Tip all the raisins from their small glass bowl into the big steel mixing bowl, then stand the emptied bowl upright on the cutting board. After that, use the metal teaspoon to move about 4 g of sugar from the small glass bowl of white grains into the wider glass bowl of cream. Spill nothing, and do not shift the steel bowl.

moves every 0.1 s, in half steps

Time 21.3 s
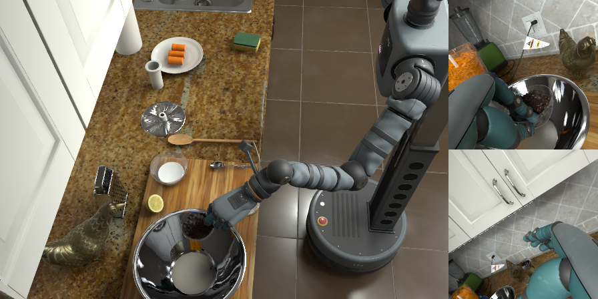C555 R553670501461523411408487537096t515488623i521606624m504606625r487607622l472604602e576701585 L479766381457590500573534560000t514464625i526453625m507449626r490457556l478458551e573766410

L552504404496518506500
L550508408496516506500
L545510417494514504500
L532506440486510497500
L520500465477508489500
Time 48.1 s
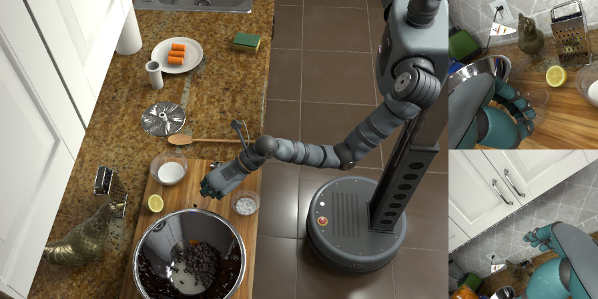C555 R553670501461523411408487537096t515488623i521606624m504606625r487607622l472604602e576701585 L474785414462592505575528560000t515460623i524446625m506446625r490460558l479460553e572777434

L502416502t502479491i496513494m499512493
L504430502t503476489i496514493m499513492r499499499l500499499
L504450502t503475488m499514492
L502472502r500498499
Li496515493m502513493
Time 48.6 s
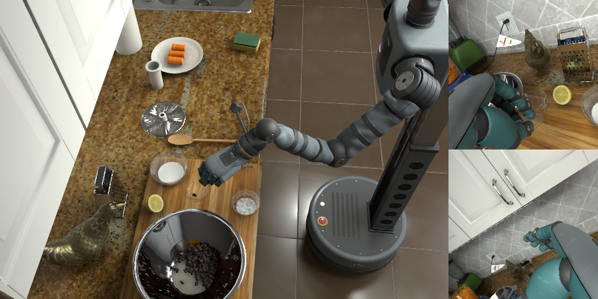C555 R553670501461523411408487537096t515488623i521606624m504606625r487607622l472604602e576701585 L475769414462592505575528560000t515461623i524447625m502448624r490458556l478458551e565772433

hold
hold
hold
hold
hold
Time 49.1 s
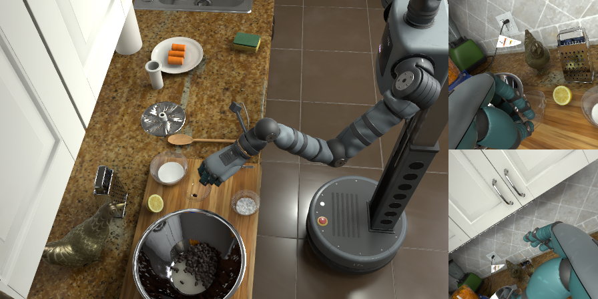C555 R553670501461523411408487537096t515488623i521606624m504606625r487607622l472604602e576701585 L475769414462592505575528560000t515461623i523447625m501448624r490457556l478458551e565772433

hold
L509486479498502502500
L517474455496502504500t502474488
L525470428495502508500
L530474410493504511500
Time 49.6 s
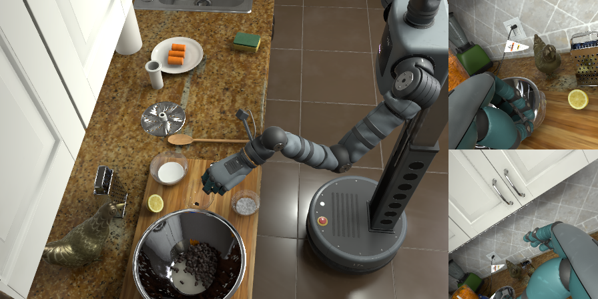C555 R553670501461523411408487537096t515488623i521606624m504606625r487607622l472604602e576701585 L478765403458591503575533557000t514461623i523447625m502448624r490457556l478458551e567771427

L533478400493504513500
L533488398493504513500
L533498398491504513500
L533506400491504513500
L534516402491504513500
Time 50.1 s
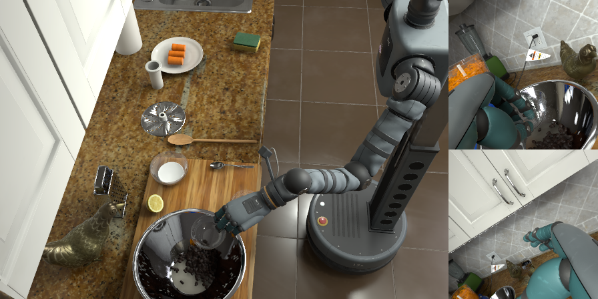C555 R553670501461523411408487537096t515488623i521606624m504606625r487607622l472604602e576701585 L485763377449586499574544552000t514461623i523447625m502448624r490457556l478458551e577771413

L532524406491504511500
L525526426486504505500
L517522451480502497500
L509512479473500490500t501474488i497516493m503513493
L502500500469500484500
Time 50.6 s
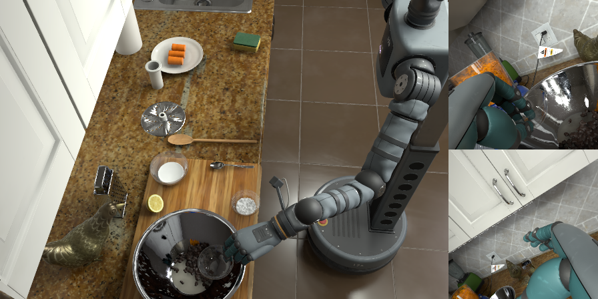C555 R553670501461523411408487537096t515488623i521606624m504606625r487607622l472604602e576701586 L490769358448585487575552542000t514461623i524447625m504448625r490457556l478458551e584770406

L501494508467500480500m502512493
L499494508467498480500m496509495
L499496508469498480500
L499500510469500480500i494512494m496512493
L499500512469502480500t504474488i494511494m498516491
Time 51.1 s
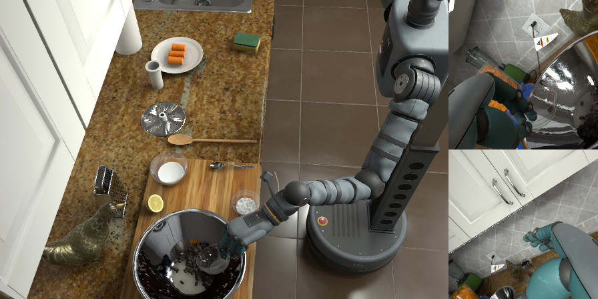C555 R553670501461523411408487537096t515488623i521606624m504606625r487607622l472604602e576701586 L490769359467585458585546525000t512460623i526450624m507444626r490457556l478458551e583768405

L497502512469500482500
L497502512467500482500
L497502512467500480500
L497500512469500480500
L495502514469500482500
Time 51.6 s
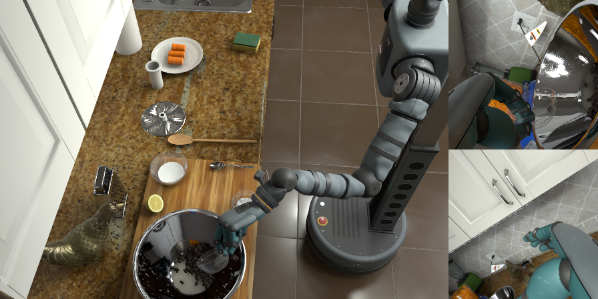C555 R553670501461523411408487537096t515488623i521606624m504606625r487607622l472604602e576701586 L489770361482573434593535513000t513460623i523450624m508445626r490457556l478458551e581768406

L495502514469500482500t506475488i498511495
L495502514469500480500
L495504514467500480500
L497504514467502480500
L497502514469502480500
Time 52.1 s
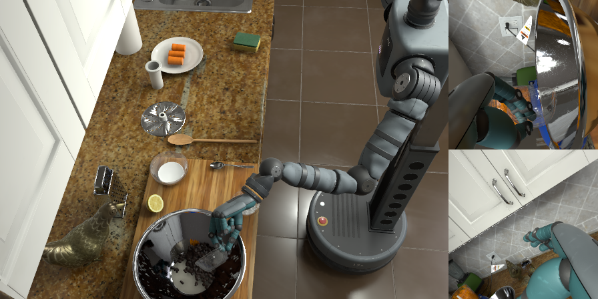C555 R553670501461523411408487537096t515488623i521606624m504606625r487607622l472604602e576701586 L487770364493551414598518504000t514460623i525449624m508445626r490457556l478458551e578768408

L495500514469500480500
L495498516469500482500
L495496516467500482500t506475488i495512494m497516490
L495496514467500480500
L495496514469500480500
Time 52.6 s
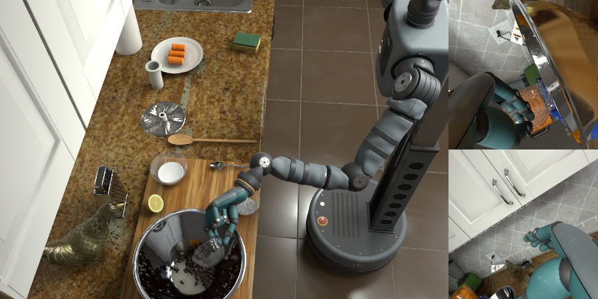C555 R553670501461523411408487537096t515488623i521606624m504606625r487607622l472604602e576701586 L485769366500526403600502501000t514460623i522448625m505446625r490457556l478458551e575767411

L497494514469500480500
L497492514469500482500
L497490512469500482500
L497488512467500480500
L497484512467500480500
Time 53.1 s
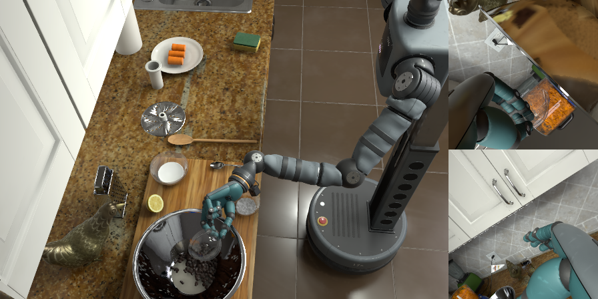C555 R553670501461523411408487537096t515488623i521606624m504606625r487607622l472604602e576701585 L483766370503492400598482504000t514460623i522447625m504446625r490457556l478458551e572766413

L497486512469500480500
L497486510473500484500
L499488508477500487500
L502492506485500491500
hold
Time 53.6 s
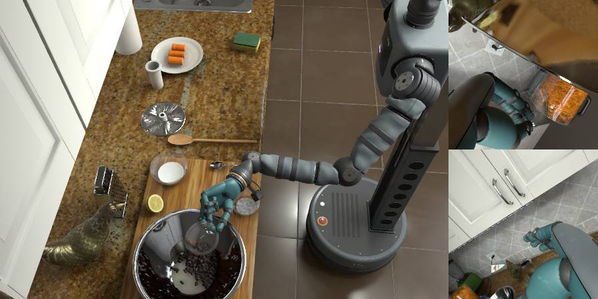C555 R553670501461523411408487537096t515488623i521606624m504606625r487607622l472604602e576701585 L482763372500472404595470509000t514460623i522447625m504446625r490457556l478458551e570765414

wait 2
L502498502
L502498502502500502500
L506498500511502509500
L510496495519502519500
L511496491526502522500
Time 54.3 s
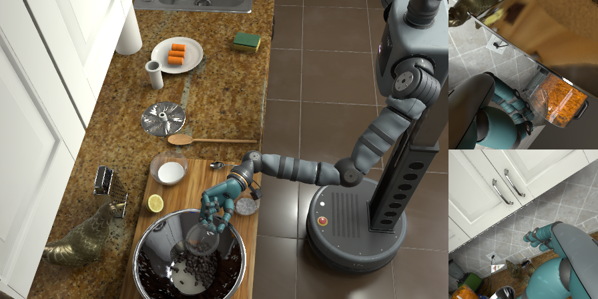C555 R553670501461523411408487537096t515488623i521606624m504606625r487607622l472604602e576701585 L483763371501480402597477506000t514460623i522447625m504446625r490457556l478458551e571766413

L509496491530502524500t505475489m501515492
L509496491530502524500
L511498489528500524500
L511498489528500524500
L511496491528502524500
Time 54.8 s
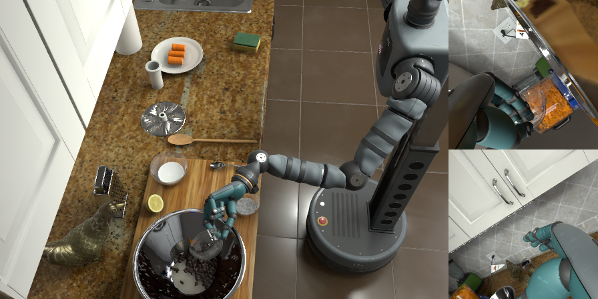C555 R553670501461523411408487537096t515488623i521606624m504606625r487607622l472604602e576701585 L485764368502505400600496501000t513461623i521447625m502448624r490457556l478458551e574767411

L511496491528502524500
L511496489530502522500
L511496489530502522500
L511496491530500522500
L511496491530500522500
